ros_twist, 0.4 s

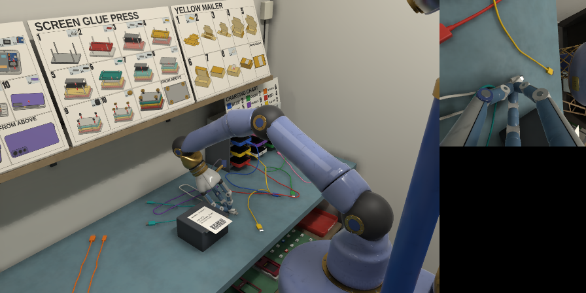R 520 -42 24, -53 -24 -81, -73 62 29, 0, tips 0 -5 147, 7 4 148, -5 4 147. Base. Camera -130 734 759, 59 -67 -45, -75 -66 0

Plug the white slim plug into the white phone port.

twist: {linear: {x: 0.017, y: 0.014, z: 0.060}, angular: {x: 0.11, y: -0.27, z: 0.00}}
gripper: {position: 0.018}
thumb: {thumb_x: 0.000, thumb_y: -0.049, thumb_z: 0.009}
index: {index_x: 0.048, index_y: 0.027, index_z: 0.011}
middle: {middle_x: -0.043, middle_y: 0.024, middle_z: 0.011}
cmd_vel: {linear: {x: 0.000, y: 0.000}, angular: {z: 0.000}}
